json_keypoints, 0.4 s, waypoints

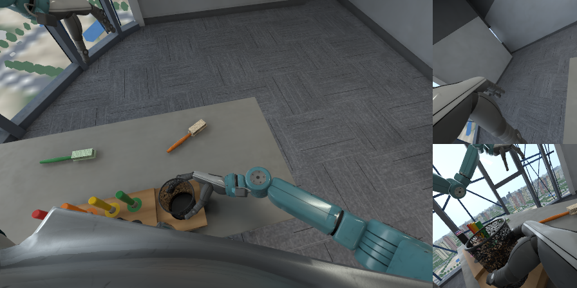R 241 134 74, -73 62 -30, 65 76 -1, 73, tips 15 4 125, 21 92 126, 4 92 125. L 560 410 308, 14 -3 -99, -98 17 -14, 96, tips 15 12 123, 21 -106 124, 4 -106 125. Base. Head 10 60. Camera 128 12 616, 50 9 -86, 18 -98 0
{"right": {"points": [328.0, 59.4, 109.5, 210.5, 98.4, 74.3, 271.3, 169.1, 73.0], "thumb": [14.9, 3.7, 124.8], "index": [21.0, 91.9, 125.8], "middle": [4.0, 92.0, 125.1]}, "left": {"points": [543.1, 413.3, 427.0, 503.1, 419.9, 300.0, 616.2, 400.1, 316.3], "thumb": [15.2, 12.0, 123.1], "index": [21.2, -105.7, 124.2], "middle": [4.1, -106.2, 125.3]}, "base": [0.0, 0.0, 0.000], "head": [0.178, 1.040]}

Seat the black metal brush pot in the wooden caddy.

{"right": {"points": [328.0, 59.4, 106.6, 209.0, 96.7, 71.3, 272.7, 170.7, 69.9], "thumb": [14.7, 1.5, 124.6], "index": [21.0, 94.1, 125.6], "middle": [3.9, 94.7, 125.1]}, "left": {"points": [542.7, 413.5, 426.7, 502.7, 420.1, 299.8, 615.8, 400.3, 316.1]}, "base": [0.0, -0.1, 0.000]}
